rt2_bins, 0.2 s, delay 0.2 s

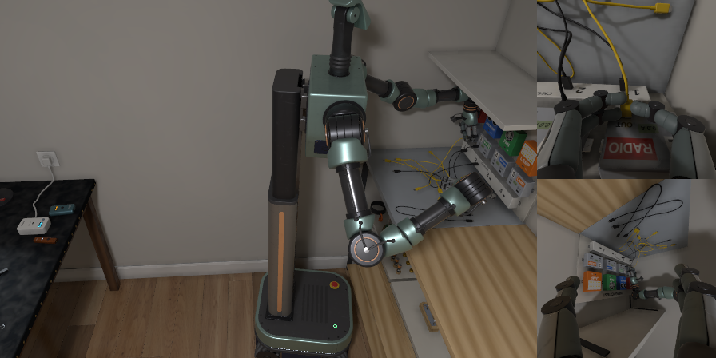R 474 -178 287, 30 76 -58, -93 36 0, 126, tips 0 -75 146, 12 74 147, -12 74 147. L 676 435 113, 16 3 -99, -17 99 1, 7, tips 0 14 130, 12 -8 131, -12 -13 131. Base. Camera -30 -1261 1096, -9 79 -60, 99 11 0

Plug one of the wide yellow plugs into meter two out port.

0 128 128 128 128 128 128 0 128 128 128 128 128 128 128 128 128 126 128 128 128 128 128 255 128 128 128 128 128 128 128 128 128 128 128 128
